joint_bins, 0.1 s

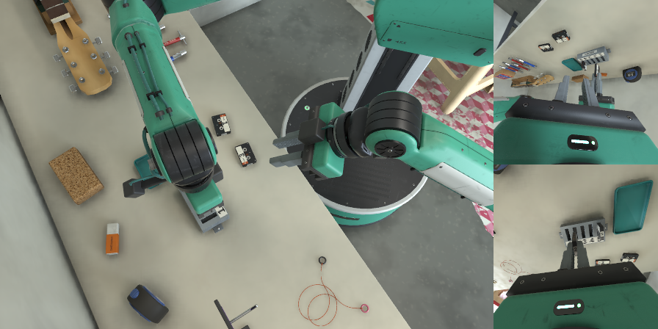R joints 69 64 -62 104 85 -100 -96, 554 -392 95, -1 3 -100, -72 -70 -1, 7. L joints 71 -2 -69 98 -112 70 6, 461 -271 170, 4 -69 -72, 100 5 0, 26. Torso joints 541. Camera 760 -269 796, -39 -8 -92, -24 97 2

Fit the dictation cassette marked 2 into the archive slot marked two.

127 128 127 128 126 128 128 0 128 128 128 128 128 128 128 60 128
